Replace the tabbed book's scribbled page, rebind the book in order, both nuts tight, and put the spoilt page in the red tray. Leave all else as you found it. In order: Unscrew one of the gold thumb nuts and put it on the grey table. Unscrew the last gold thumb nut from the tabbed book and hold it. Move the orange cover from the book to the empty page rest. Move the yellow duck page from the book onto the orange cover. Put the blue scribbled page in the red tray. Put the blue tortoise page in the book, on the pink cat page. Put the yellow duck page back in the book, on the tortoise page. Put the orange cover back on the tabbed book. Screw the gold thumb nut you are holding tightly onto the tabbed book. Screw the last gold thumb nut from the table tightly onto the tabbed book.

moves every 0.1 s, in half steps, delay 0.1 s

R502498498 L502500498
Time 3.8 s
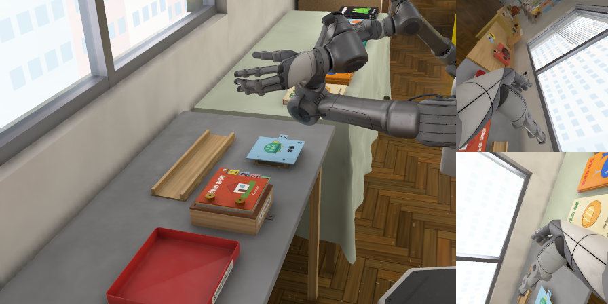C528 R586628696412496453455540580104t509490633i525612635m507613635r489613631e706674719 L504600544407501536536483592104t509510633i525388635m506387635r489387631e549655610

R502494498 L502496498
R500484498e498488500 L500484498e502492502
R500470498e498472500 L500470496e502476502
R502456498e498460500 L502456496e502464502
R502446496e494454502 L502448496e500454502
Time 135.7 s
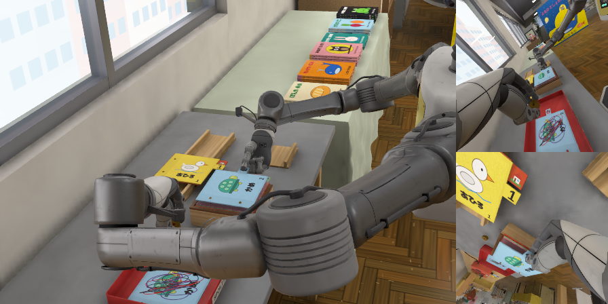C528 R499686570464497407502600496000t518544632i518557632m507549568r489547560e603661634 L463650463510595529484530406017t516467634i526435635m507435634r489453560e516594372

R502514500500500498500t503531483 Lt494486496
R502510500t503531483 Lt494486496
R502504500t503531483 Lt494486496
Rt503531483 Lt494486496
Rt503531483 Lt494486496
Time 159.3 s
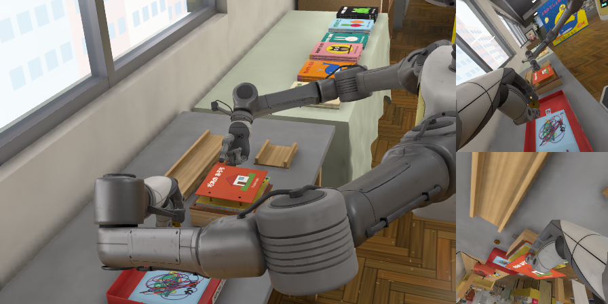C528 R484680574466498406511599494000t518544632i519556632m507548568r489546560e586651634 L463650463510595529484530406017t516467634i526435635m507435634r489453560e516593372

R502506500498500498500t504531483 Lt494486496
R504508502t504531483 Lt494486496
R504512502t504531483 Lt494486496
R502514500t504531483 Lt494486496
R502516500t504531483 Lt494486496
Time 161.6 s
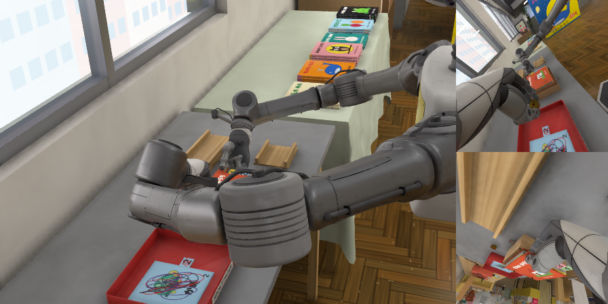C528 R484686575466498406512599494000t518544632i518557632m507548568r489546560e586654632 L478659494506599516479516404017t516467634i526435635m507435634r489453560e501592390

Rt505531483 L551524604488504504500t494486496e447478600
Rt505531483 L551526602488504506500t494486496
Rt505531482 L551526600490504506500t494486496
Rt505531482 L549526596490504506500t494486496
Rt505531482 L540526578492504504500t494486496
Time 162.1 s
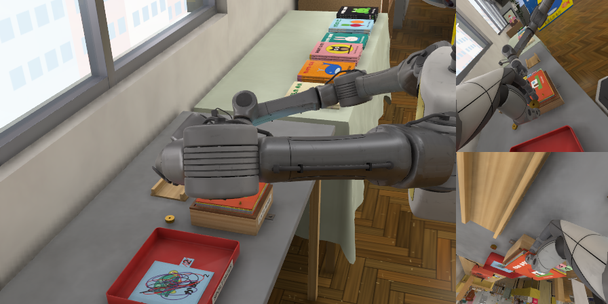C528 R484686575466498406512599494000t518544632i518557632m507548568r489546560e586654633 L489666517503600505475506403017t516467634i526435635m507435634r489453560e491587412

Rt505531483 L530526558494504504500t494486496
R502498498t505531483 L518522532t494486496
Rt505531483 L510518512498500502500t494486496
Rt505531483 Lt494486496
Rt505531483 L502502498t494486496
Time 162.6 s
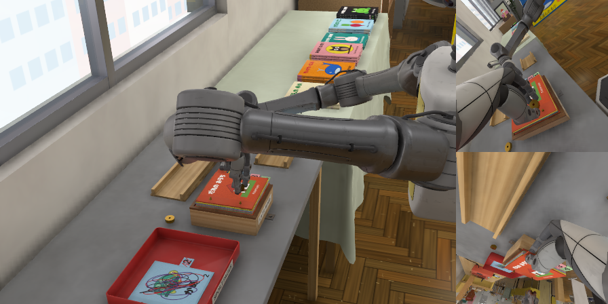C528 R485687575466498406512599494000t518544632i518557632m507548568r489546560e586654633 L496673530500600500473500404017t516467634i526435635m507435634r489453560e487584430

Rt505531482 L500498498502500500500t494486496
Rt505531482 Lt494486496
Rt505531482 Lt494486496
R502498498t505531483 L502498498t494486496
Rt505531483 Lt494486496
Rt505531483 Lt494486496
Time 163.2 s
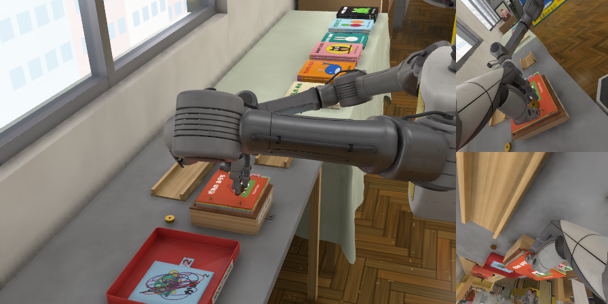C528 R485687575466498406512599494000t518544632i518557632m507548568r489546560e586654633 L495673531500600500473500404017t516467634i526435635m507435634r489453560e487585430

Rt505531482 Lt494486496
Rt505531482 L500498496t494486496
Rt505531482 Lt494486496
Rt505531482 Lt494486496
Rt505531482 Lt494486496
Rt505531482 Lt494486496
Rt505531482 L502500498t494486496
Rt505531482 L502508498t494486496
Rt505531482 L502516498t494486496
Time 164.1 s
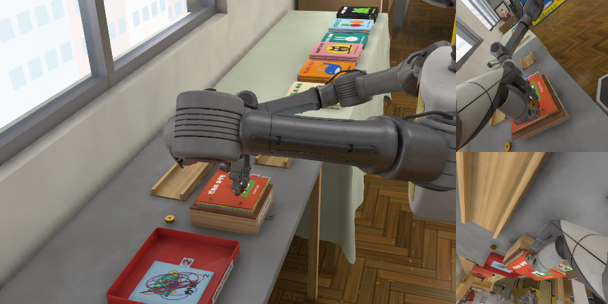C528 R485687575466498406512599494000t518544632i518557632m507548568r489546560e586654633 L495673530500600500473500404017t516467634i526435635m507435634r489453560e487585430

Rt505531482 L502524498t494486496
Rt505531482 L500528498t494486496
Rt505531482 L500524498t494486496
Rt505531482 L502518496t494486496
Rt505531482 L504512496t494486496
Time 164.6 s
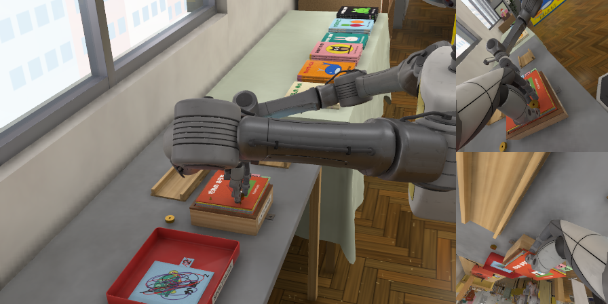C528 R485687575466498406512599494000t518544632i518557632m507548568r489546560e586654633 L495679530500600500473500404017t516467634i526435635m507435634r489453560e485589431

Rt505531482 L504510498t494486496
Rt505531482 L502510498t494486496
Rt505531482 L502510498t494486496
Rt505531482 Lt494486495
Rt505531482 Lt494486495
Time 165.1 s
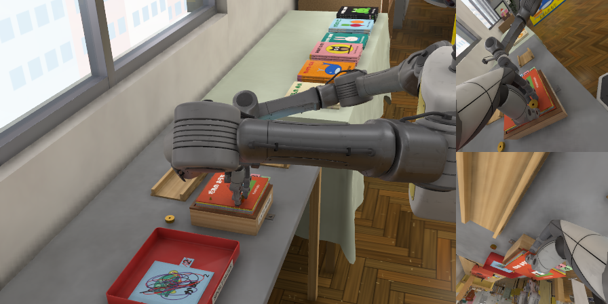C528 R485686575466498406512599494000t518544632i518557632m507548568r489546560e586654632 L495681530500600501473501404016t516468634i526435635m507435633r489453560e485590431

Rt505531482 Lt494486495
Rt505531482 Lt494486496
Rt505531482 Lt494486496
Rt505531482 L502502496t494486496
Rt505531482 L502494498t494486496
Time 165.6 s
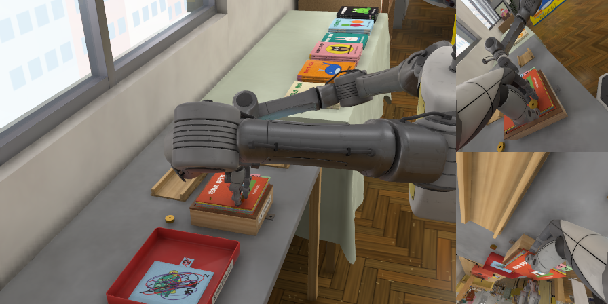C528 R485687575466498406512599494000t518544632i518557632m507548568r489546560e586654632 L495681530500600500473500404016t516468633i526435635m507435633r489453560e485590431

Rt505531482 L502484498t494486496
Rt505531482 L502474498t494486496
Rt505531482 L504466498t494486496
Rt505531482 L504468498t494486496
Rt505531482 L502474498t494486496
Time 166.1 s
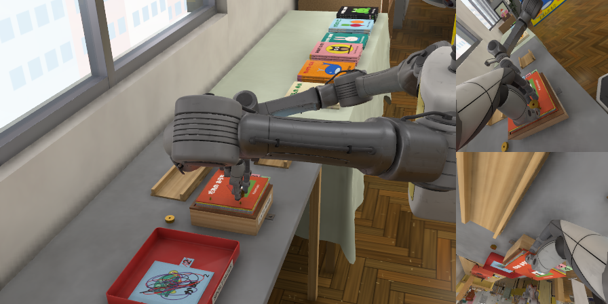C528 R485686575466498406512599494000t518544632i518557632m507548568r489546560e586654633 L495676530500600500473500404017t516468633i526435635m507435634r489453560e486587430

Rt505531482 L500484498t494486496
Rt505531482 Lt494486496
Rt505531482 Lt494486496
Rt505531482 Lt494486496
Rt505531482 L502498498t494486496
Rt505531482 Lt494486496
Rt505531482 Lt494486496
Rt505531482 L502500498t494486496
Rt505531482 L502506498t494486496
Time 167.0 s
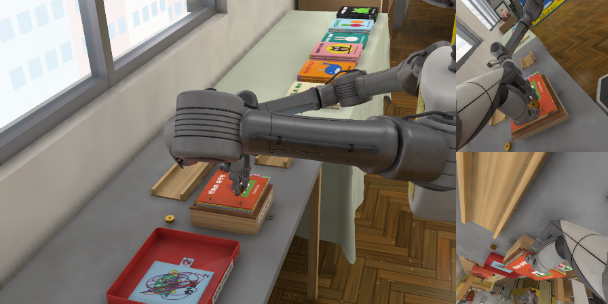C528 R485687575466498406512599494000t518544632i518557632m507548568r489546560e586654633 L495673530500600500473500404017t516468634i526435635m507435634r489453560e487585430

Rt505531482 L502516498t494486496
Rt505531482 L502524498t494486496
Rt505531482 L502528500t494486496
Rt505531482 L502524498t494486496
Rt505532482 L502518498t494486496
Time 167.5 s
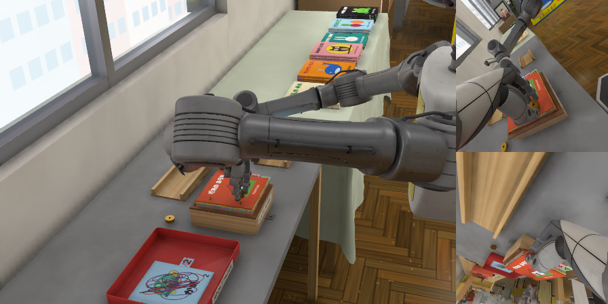C528 R485687575466498406512599494000t518544632i518557632m507548568r489546560e586654633 L495679530500600500473500404017t516468634i526435635m507435634r489453560e486588431

Rt505532482 L504512498t494486496
Rt505531482 L504510498t494486496
Rt505531482 L502506498t494486496
Rt505531482 L500504498t494486496
Rt505532482 Lt494486496
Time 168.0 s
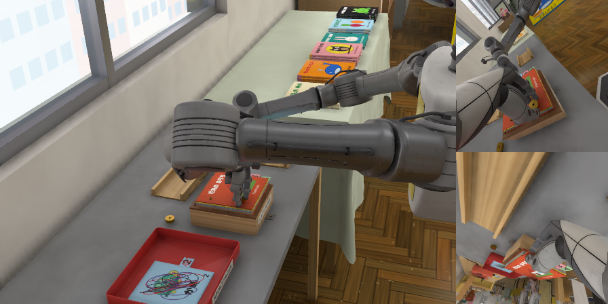C528 R485687575466498406512599494000t518544632i518557632m507548568r489546560e586654633 L495682530500600500473500404016t516467634i526435635m507435634r489453560e485590432

Rt505532482 Lt494486496
Rt505532482 Lt494486496
Rt505531482 Lt494486496
Rt505531482 L502500498500510500500t494486496
Rt505532482 L502500498498540500500t494486496
Rt505532482 L502502498498572502500t494486496
Rt505532482 L500502498500602500500t494486496
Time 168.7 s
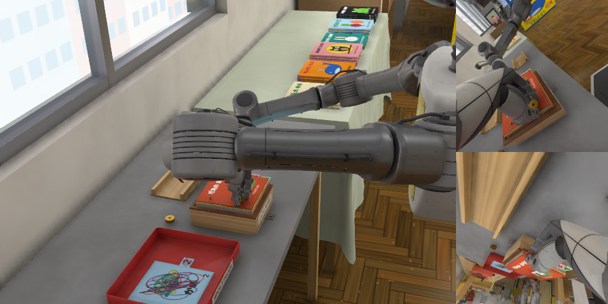C528 R485687575466498406512599494000t518544632i518557632m507548568r489546560e586654633 L495682530500600499456499410016t516467634i526435635m507435634r489453560e485594431

Rt505532482 L500502498500618500500t494486496
Rt505532482 L500502500500626498500t494487496
Rt505532482 L500500500498628500500t494487496i498508497
Rt505532482 L500500500498628500500t494487496
Rt505532482 L502500500498628500500t494487496
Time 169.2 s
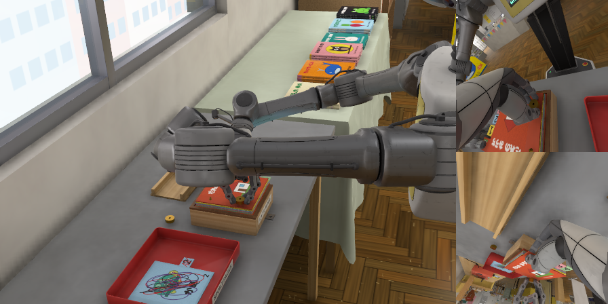C528 R485687575466498406512599494000t518544632i518557632m507548568r489546560e586654633 L495682530500600501400500493016t516467634i525435635m507435634r489453560e483607449

Rt505532482 L502500500498626500500t494487496
Rt505532482 L502500502498626502500t494487496i499508498e529474604
Rt505532482 L502500502498628502500t494487496
Rt505532482 L502500500498628502500t494487496
Rt505532482 L502500500498628502500t494487496
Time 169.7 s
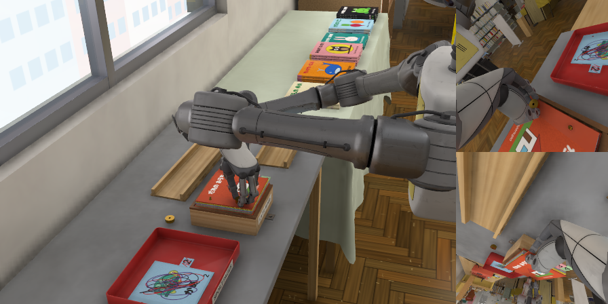C528 R485687575466498406512599493000t518544632i518557632m507548568r489546560e586654632 L495682530500600501459500591016t516467634i526435635m507435634r489453560e490601478

Rt505532482 L504500500498628502500t494487496
Rt505532482 L504500500498628500500t494487496
Rt505532482i505475487 L504500498498628500500t494487496e512444506
Rt505532482 L502500498500628500500t494487496
Rt505532482i505475486 L502500498500628500500t494487496
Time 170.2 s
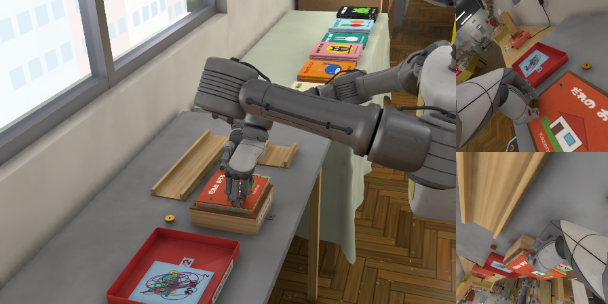C528 R485686575466498406512599493000t518544632i518557633m507548568r489546560e586654632 L495682531500600500555500583016t516467634i526434635m507435634r489453560e493590482

Rt505531482 L504500498500628500500t494487496
Rt505531482 L504500498500626500500t494487496
Rt505531482 L504498496500628500500t494487496e492454428
Rt505532482 L504500496500622500500t496492497i499505498m500504498
Rt505532482 L504500496500608500500t499498500i500501500m500501500
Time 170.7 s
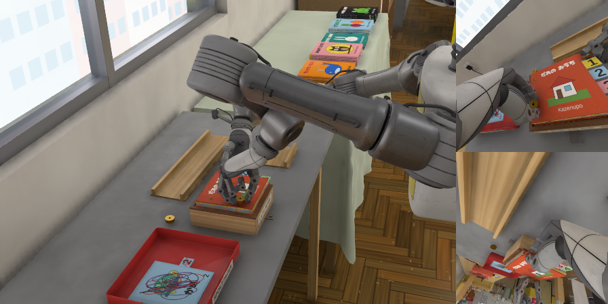C528 R485687575466498406512599493000t518544632i518557633m507548568r489546560e586654632 L495682531500600499599500486016t516467634i526435635m507435634r489453560e492577470

Rt505532482 L504500496500582500500t500501500i500499500m500499500
Rt505532482 L502498496502546500500
Rt505532482 L502498496502518500500t500501500i500499500m500499500
Rt505532482 Lt500501500m500499500
Rt505532482 L502500498t499503500i500496500m500496500
